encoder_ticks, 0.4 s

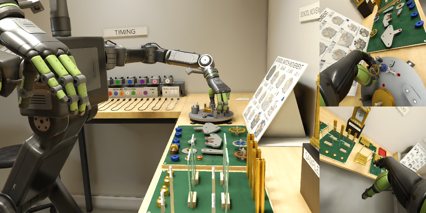R joints -16 79 58 115 86 -97 16, 350 -457 254, 0 0 -100, 100 0 0, 96, tips 15 -12 123, 21 106 124, 4 106 125, -13 107 122, -28 104 102. L joints 80 82 -89 89 120 -53 -54, 456 425 43, 2 -3 -100, -68 74 -3, 35, tips 15 -21 124, 24 -71 125, 6 -72 125, -10 -43 56, -22 -41 51. Torso joints 429. Base. Camera 683 -835 344, -36 91 -21, 93 35 -5
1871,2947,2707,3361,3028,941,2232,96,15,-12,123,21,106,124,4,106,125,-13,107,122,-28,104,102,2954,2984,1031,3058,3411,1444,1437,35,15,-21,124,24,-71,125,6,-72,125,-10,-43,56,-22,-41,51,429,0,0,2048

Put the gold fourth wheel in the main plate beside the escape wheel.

1871,2947,2707,3361,3028,941,2232,96,15,-12,123,21,106,124,4,106,125,-13,107,122,-28,104,102,2947,2986,1029,3061,3413,1452,1432,21,16,-29,123,23,-68,125,6,-68,124,-10,-43,56,-21,-41,52,429,0,0,2048
